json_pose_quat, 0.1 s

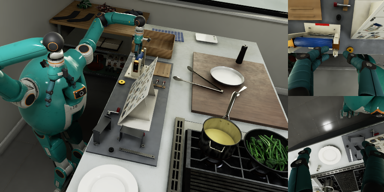R 277 -265 405, 0 0 -100, 0 100 0, 126, tips 0 -75 146, 12 74 147, -12 74 147. L 256 530 224, 1 2 -100, 23 -97 -2, 35, tips 0 26 145, 12 -26 146, -12 -25 147. Base. Camera 882 -884 1078, -28 73 -62, 90 43 10
{"right": {"position": [0.277, -0.265, 0.405], "rotation": [0.001, 0.001, 1.000, 0.002], "gripper": 0.126, "thumb": [0.000, -0.075, 0.146], "index": [0.012, 0.074, 0.147], "middle": [-0.012, 0.074, 0.147]}, "left": {"position": [0.256, 0.530, 0.224], "rotation": [0.012, -0.993, -0.114, -0.004], "gripper": 0.035, "thumb": [0.000, 0.026, 0.145], "index": [0.012, -0.026, 0.146], "middle": [-0.012, -0.025, 0.147]}, "base": [0.000, 0.000, 0.000]}

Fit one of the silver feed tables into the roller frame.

{"right": {"position": [0.278, -0.265, 0.405]}, "left": {"position": [0.258, 0.527, 0.225], "rotation": [0.012, -0.994, -0.109, -0.004], "gripper": 0.046, "thumb": [0.000, 0.035, 0.145], "index": [0.012, -0.035, 0.146], "middle": [-0.012, -0.034, 0.147]}}
